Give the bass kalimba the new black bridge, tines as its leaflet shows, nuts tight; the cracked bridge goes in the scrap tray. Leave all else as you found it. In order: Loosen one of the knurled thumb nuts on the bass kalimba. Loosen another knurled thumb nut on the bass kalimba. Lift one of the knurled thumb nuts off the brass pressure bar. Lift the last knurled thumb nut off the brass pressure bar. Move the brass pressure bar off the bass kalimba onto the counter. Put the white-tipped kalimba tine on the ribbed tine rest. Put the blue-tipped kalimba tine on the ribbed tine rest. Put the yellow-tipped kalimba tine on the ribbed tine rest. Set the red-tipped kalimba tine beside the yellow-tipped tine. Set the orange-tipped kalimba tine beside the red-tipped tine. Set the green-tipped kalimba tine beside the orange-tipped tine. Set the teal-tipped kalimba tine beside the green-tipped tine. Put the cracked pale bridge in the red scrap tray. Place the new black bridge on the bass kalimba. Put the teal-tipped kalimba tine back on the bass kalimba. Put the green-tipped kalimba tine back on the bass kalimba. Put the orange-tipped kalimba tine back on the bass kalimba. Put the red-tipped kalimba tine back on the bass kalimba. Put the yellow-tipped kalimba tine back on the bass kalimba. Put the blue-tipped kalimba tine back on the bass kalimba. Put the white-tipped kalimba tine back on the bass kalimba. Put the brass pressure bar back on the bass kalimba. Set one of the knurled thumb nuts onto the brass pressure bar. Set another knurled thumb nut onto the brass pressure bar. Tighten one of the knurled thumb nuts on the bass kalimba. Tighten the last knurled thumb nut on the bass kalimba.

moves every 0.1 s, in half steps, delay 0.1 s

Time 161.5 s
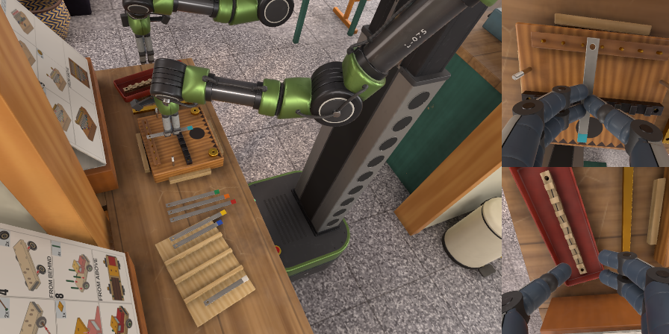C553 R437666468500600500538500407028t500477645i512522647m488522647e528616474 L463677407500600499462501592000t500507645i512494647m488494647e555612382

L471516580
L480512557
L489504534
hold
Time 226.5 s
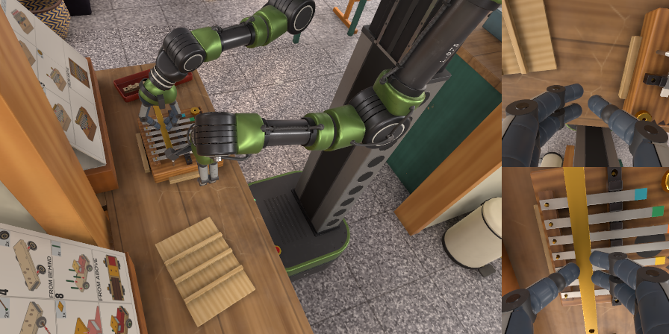C553 R459675407500600500593500537010t500486644i512513646m488513646e541619470 L490670365500600500463500593005t500511646i512489647m488490647e580619374

hold
R502498501500500500500
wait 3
R503498500
R506500499
R507504498t500515494i500485494
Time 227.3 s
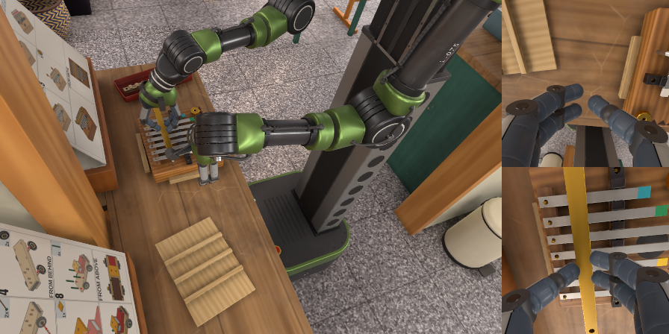C553 R459676407500600500593500538010t500486644i512513646m488513646e541619470 L490670365500600500463500593005t500511646i512489647m488490647e580619374

R506508499502500501500
R504510501
R504510501
R502510501
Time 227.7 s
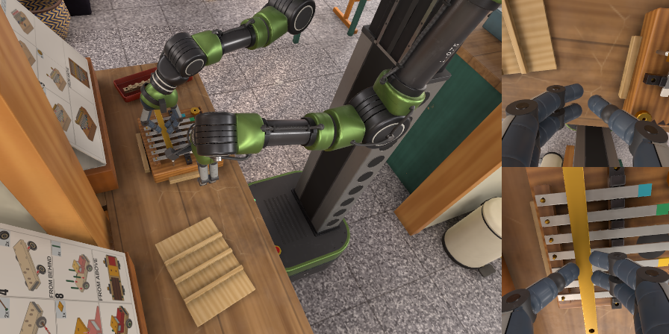C553 R460678406500600500593500538010t500485644i512513646m488513646e541619470 L490670365500600500463500593005t500511646i512489647m488490647e580619374

R502510501
R502510501
R502510501
R502510501
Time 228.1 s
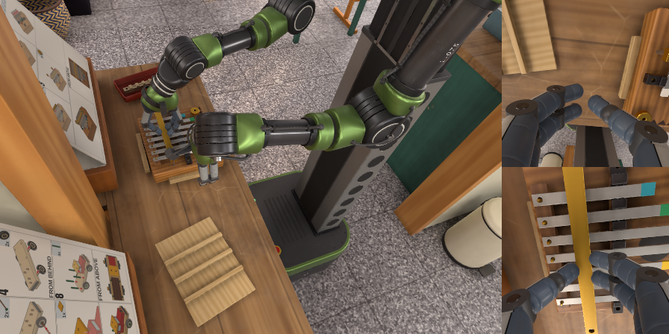C553 R460680406500600500593500538010t500485644i512512646m488513646e541619470 L490670365500600500463500593005t500511646i512489647m488490647e580619374

R502510501
R502508501
R502508501
R502510501
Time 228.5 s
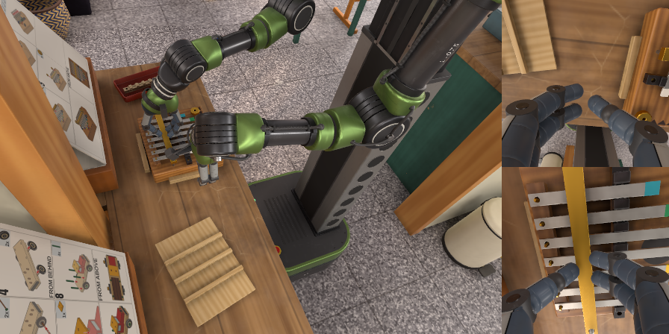C553 R460682406500600501593500538010t500485644i512512646m488513646e541619470 L490670365500600500463500593005t500511646i512489647m488490647e580619374

R502510501
R502510501
hold
hold
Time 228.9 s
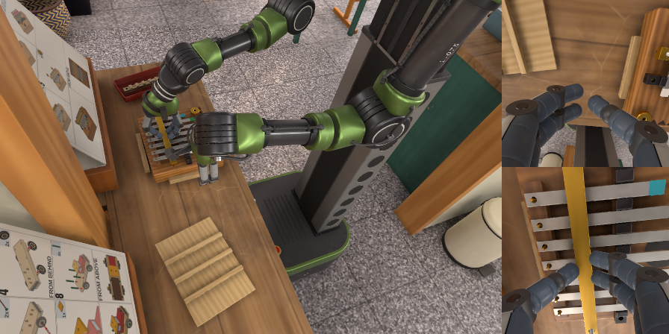C553 R460684406500600501593500538010t500485644i512512646m488513646e541619470 L490670365500600500463500593005t500511646i512489647m488490647e580619374

hold
R503502500t500512495i500489495m500490496 L503500510500494500500t500504500i500497500m500496500
Rt500504499i500496499m500496499 L503502520500486500500t500512500i500488500m500488500
Rt500499500i500501500m500501500 L505504536500476500500t500515500i500486500m500485500
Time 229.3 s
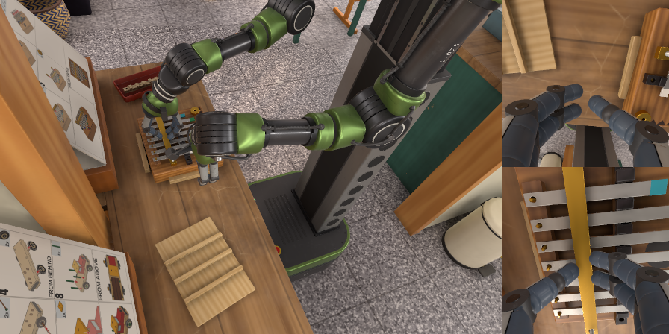C553 R460684406500600501593500538011t500485644i512513646m488513646e541618470 L490670366500600500460500592012t500515646i512486647m488486647e581619374

R502498501t500498500i500502500m500502500 L509506549500466500500
R503488502t500497500i500503500m500504500 L509506562500458500500
R505474506t500496500i500504500m500504500 L509508569499452502500t500502500
R513470519t500494500i500507500m500507500 L510508574499450502500
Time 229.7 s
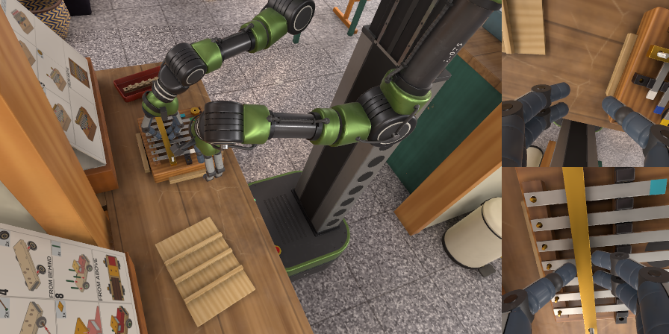C553 R460683406500600500593500538018t500481645i512516646m488516646e541619470 L491672375501600500442501582034t500527646i512475647m488475647e586620376

R523474537500502500500 L511508576500448503500
R538486560500504500500t500494500i500508500m500507500 L510506577500448503500
R549494581500508500500 L513506577502448501500
R561500600500508500500m500504500 L510504574502450501500
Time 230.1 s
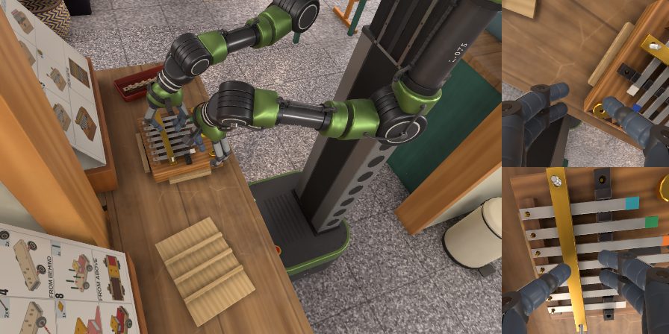C553 R463680412500600500593500537030t500475645i512523646m488523646e544619473 L492673385500600499424501565035t500527646i512475647m488474647e592620377

R565502607500510500500 L510506567500452500500
R564502605500508500500 L508514556502460501500
R557502594500508500500 L505524544500470503500
R545502573 L504534528502482501500
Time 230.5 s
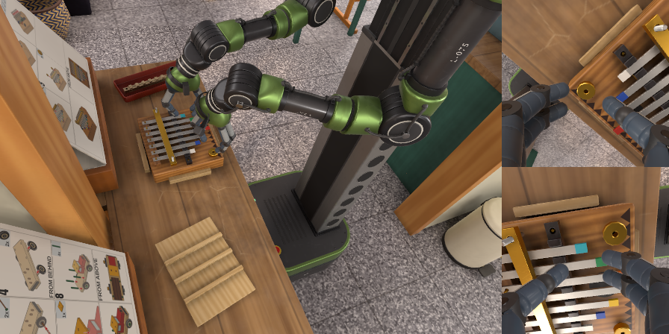C553 R473680428500600500595500532035t500474645i512525646m488525646e557620484 L494674395500600500410501544035t500527646i512475647m488474647e595620377

R534502552501504498500 L504538515
R520500530 L502530507500496500500
R511500516
hold
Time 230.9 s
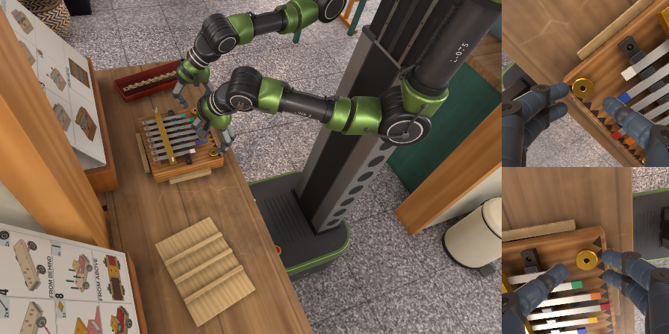C553 R478680437500600500595500530035t500474645i512525646m488525646e566618489 L494680398500600500408500539035t500527646i512475647m488474647e595620377

hold
hold
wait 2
R501508496499502502500 L502508497
R499518492 L504518495
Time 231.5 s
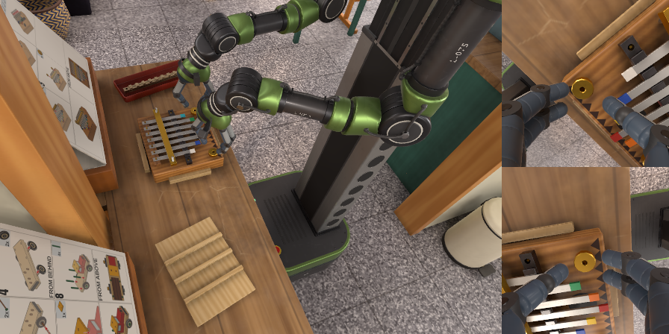C553 R478680437500600500595500530035t500474645i512525646m488525646e566618489 L494680398500600500408500539035t500527646i512475647m488474647e595620377

R500526490 L502528494
R500530493 L502530497
R501528496 L501530498
R501526498 L503526500
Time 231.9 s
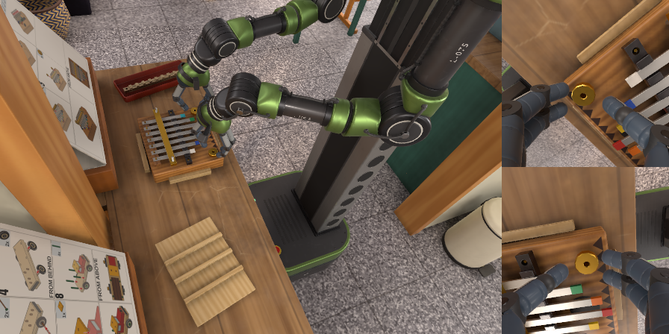C553 R477684436500600500596500529035t500474645i512525646m488525646e566619489 L494684397500600500408500539035t500527646i512475647m488474647e595620377

R503518500 L503518500
hold
hold
R502500501t500503500i500496500m500497500 Lt500495500i500505500m500504500
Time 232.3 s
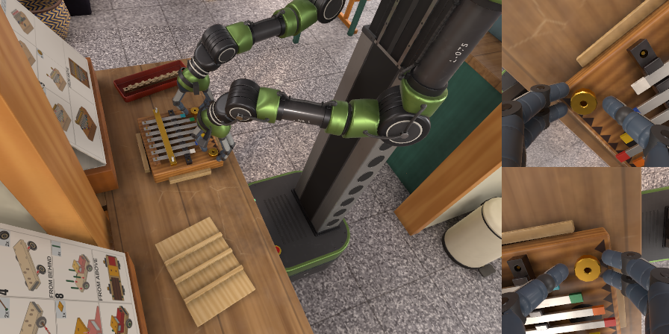C553 R477687436500600500596500529035t500474645i512525646m488525646e565619489 L494687397500600500408500539035t500527646i512475647m488474647e595620377

Rm500496500 Lt500494500i500506500m500505500
Rt500503500i500496500 Li500506500m500505500
Rt500503500i500496500m500496500 Lt500494500i500506500m500505500
Rt500503500i500496500m500496500 Lt500494500i500506500m500505500
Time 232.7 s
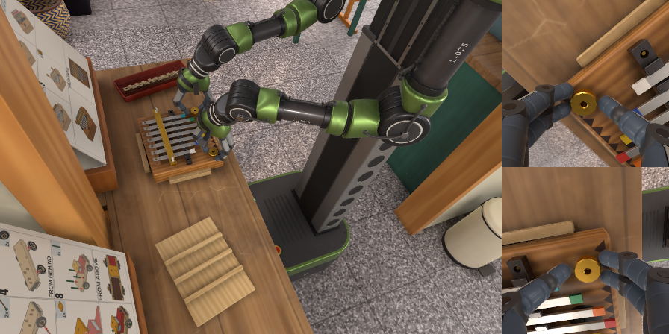C553 R477688436500600500596500529028t500477645i512521646m488522646e565619489 L494687397500600500408500539024t500521646i512480647m488479647e595620377

Rt500503501i500496501m500496501 Lt500499500i500503500m500505500
Rt500503500i500496500m500496500 Lt500498499i500503499m500501500
Rt500504500i500495500m500495500 Lt500493497i500506497m500504498
Rt500502499i500498499m500498499 Lt500487495i500509496m500507497
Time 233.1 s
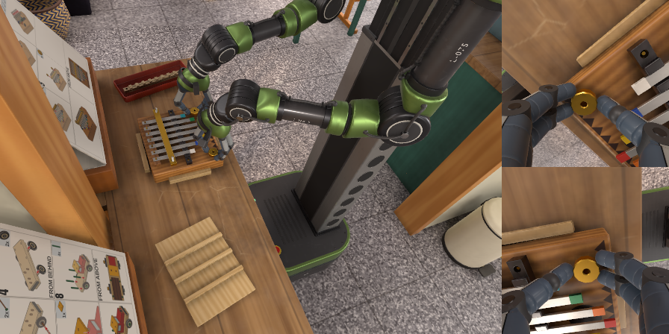C553 R477687436500600500596500529023t500479645i512519647m488519647e565619489 L494687397500600500408500539021t500520646i512482648m488481647e595620377

Rt500507498i500495498m500495498 Lt500485494i500511496m500510496
Rt500511496i500491497m500492497 Lt500486495
Rt500512496i500490497m500490497 L502498501i500511496
Rt500512496
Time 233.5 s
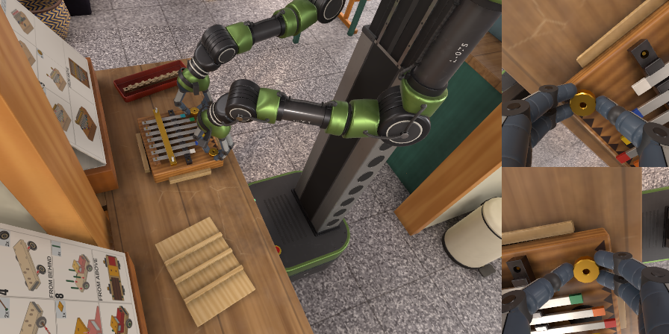C553 R477688436500600500596500529020t500481645i512518647m488518646e565619489 L494688397500600500408500539018t500518645i512483647m488482646e595620377

Ri500490497m500490497
hold
hold
R500482500 L500482500
R494466498 L495466496
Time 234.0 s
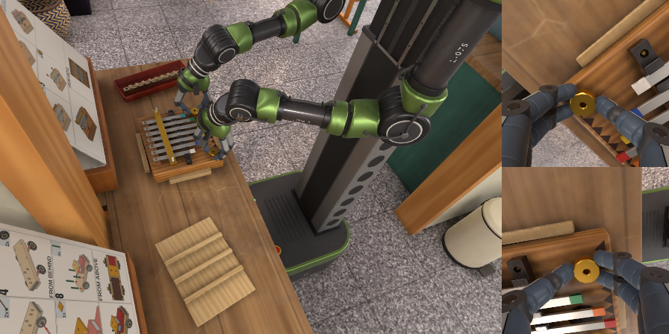C553 R477688436500600500596500529019t500481645i512517647m488517646e565619489 L494687397500600500408500539018t500518645i512483647m488482646e595620377

R476456492 L477456488502496501500
R453456486 L455454477500492500500
R424456479 L426456465500486500500
R400456474 L403456456500480500500
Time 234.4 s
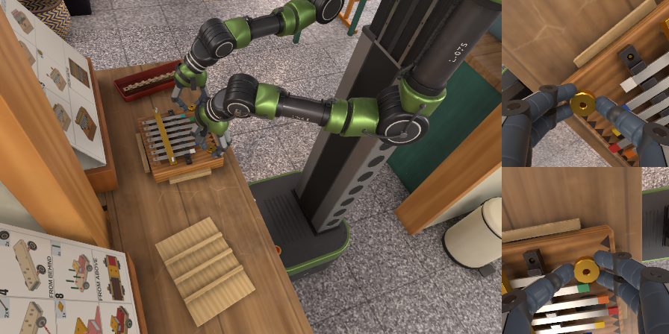C553 R474682435500600500596500529019t500481645i512517647m488517646e563619487 L491682396500600500407500538018t500518645i512483647m488482646e593620378

R390464471 L394466452500480500500
R393476473 L397476451500480500500
R412488477 L418488459499484502500
R437494484 L441494469499488502500
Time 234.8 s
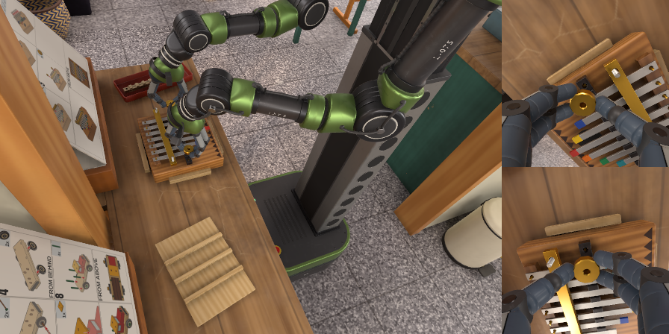C553 R458677430500600500596500529019t500481645i512517647m488517646e550620479 L476677389500600500404500528018t500518645i512483647m488482646e579619378

R464498491 L467496483
hold
L497498498
R501498498
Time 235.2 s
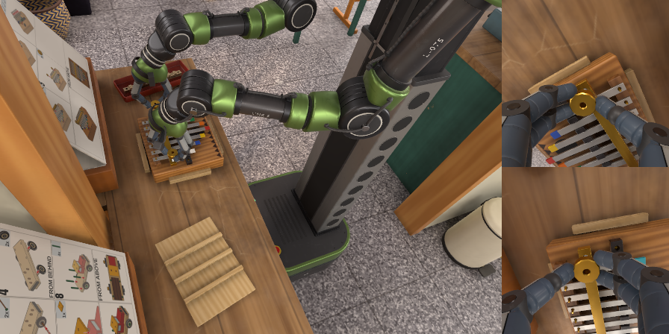C553 R450677428500600500596500529019t500481645i512517647m488517646e543619475 L468676385500600500403500523018t500518645i512483647m488482646e572617378

hold
hold
R503500500 L502500501500498500500
R503504500 L503502502
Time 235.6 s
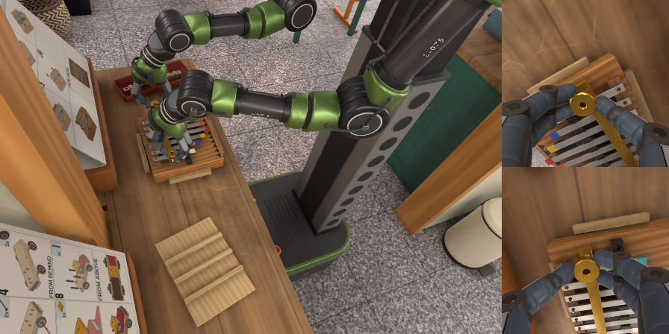C553 R450676428500600500596500529019t500481645i512517647m488517646e543619475 L468676385500600500403500523018t500518645i512483647m488482646e572617378

R504508501500498500500 L502506504
R503510500 L503508502
R503508500 L502510501
R503508500 L502510501
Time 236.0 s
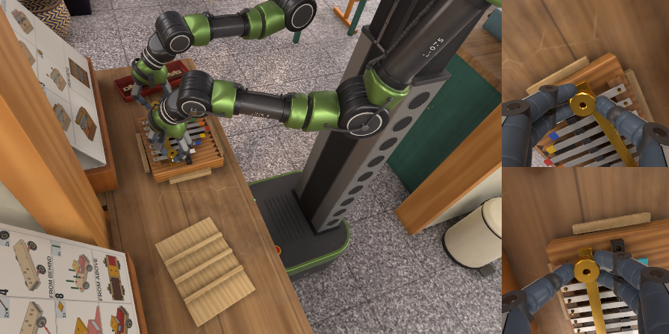C553 R450678428500600500596500530019t500481645i512517647m488517646e543619475 L468677385500600500402500522018t500518645i512483647m488482646e571617378

R503510500 L502510501
R503512500 L502510501
R501512498 L501510498
R501510498 L501510498
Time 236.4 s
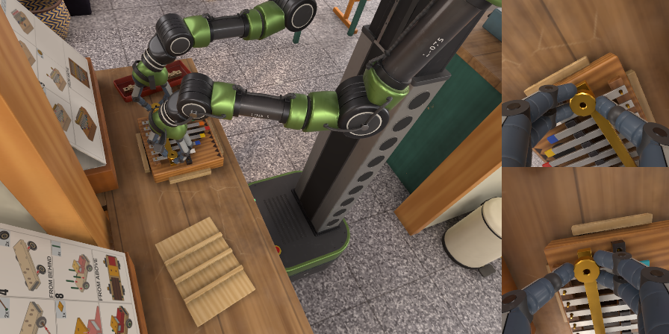C553 R450679428500600500595500530019t500481645i512517647m488517647e543619475 L468679385500600500402500522018t500518645i512483647m488482646e571617378

R503508500
L503504500
hold
hold
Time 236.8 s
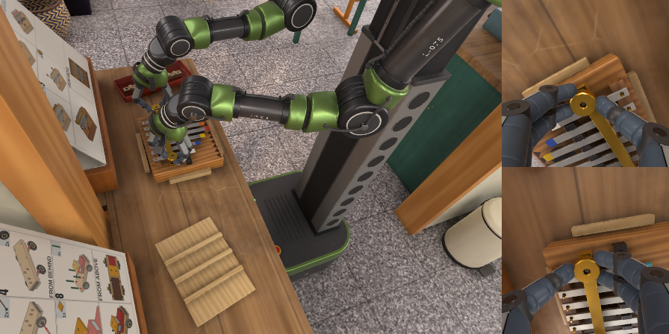C553 R450680428500600500595500530019t500481645i512517647m488517646e543619475 L468680385500600500402500522018t500518645i512483647m488482646e571617378

hold
hold
R501498498
hold
hold
hold
R503498500
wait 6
Lt500488496m500510496
R503498500500502500500 L503500500500502500500
R501500498500518500500 L503500500500516500500
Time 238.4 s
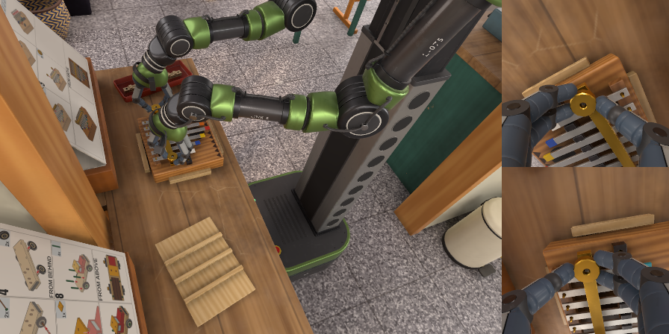C553 R450680428500600500595500530019t500481645i512517647m488517646e543619475 L468680385500600500402500522018t500518645i512483646m488482646e571617378

R501502498500538500500 L502500501500536500500
R503504500502568501500 L502500501500566500500
R503504500502592501500 L502500501500594500500
R502504501502612501500 L503500500500612500500
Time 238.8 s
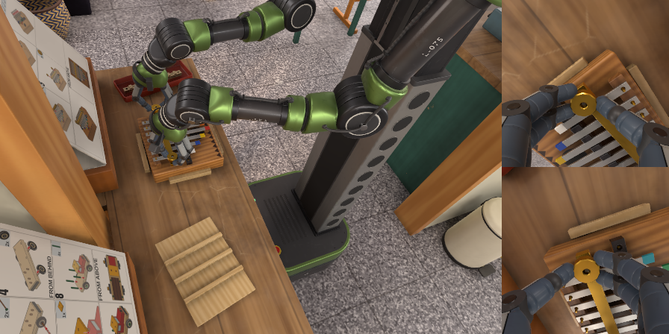C553 R450680428500600500600500508019t500481645i512517647m488517646e542619474 L468681385500600499409501542018t500518645i512483646m488482646e570617378

R502502501502620501500 L504500501502620501500
R502502501502624501500 L504500501503624500500
R503502502502626501500 L504500501503624500500
R503502502502626501500 L504500501503624500500
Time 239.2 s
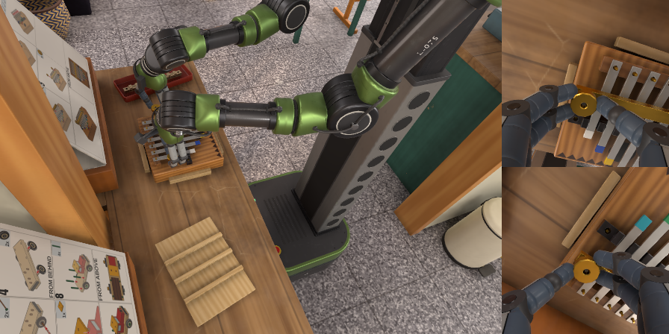C553 R450681429500600499581499441019t500481645i512517647m488517646e535617468 L468681385500600499460501592018t500519645i512483646m488482645e561614375

R503502502502626501500 L504500501501624498500
R504502501503624500500 L506500499501624498500
R504502501503622500500 L506498499501622498500
R504502501501608498500 L506498499501608498500
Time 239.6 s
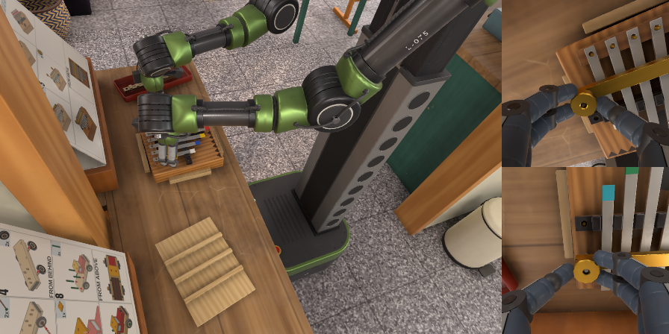C553 R450681429500600499534499406019t500481645i512517646m488517646e528615463 L468681386499600499517501599018t500518645i512483646m488482645e552610375

R504502501501586498500t500509497i500492497m500493497 L504500498501584498500t500490497i500508498m500507498
R503502502501542498500t500503499i500497499m500497499 L504500498500540497500t500496499i500503499m500503499
R503502502501494498500t500499500i500501500m500501500 L503500500498494499500t500501500i500499500m500499500
R502502501501446498500t500498500i500502500m500502500 L503500500498446499500t500502500i500498500m500498500
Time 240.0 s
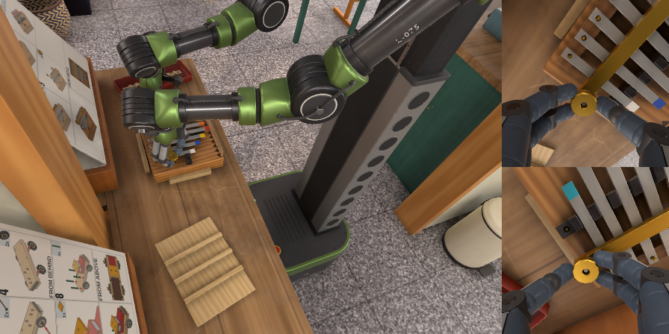C553 R450681429500600500494499400020t500480645i512517646m488517646e521612459 L468681385500600500556500583020t500519646i512483647m488482646e543606375

R502502501501412498500t500497500i500503500m500503500 L503500500500410500500t500503500i500497500m500497500
R503500500500390500500t500496500i500504500m500504500 L502498501500388500500t500504500i500496500m500496500
R502498501502380501500t500494500i500506500m500507500 L502496501502378501500t500506500i500493500m500495501
R502498501500378503500t500496500 L500496503502376501500i500495500
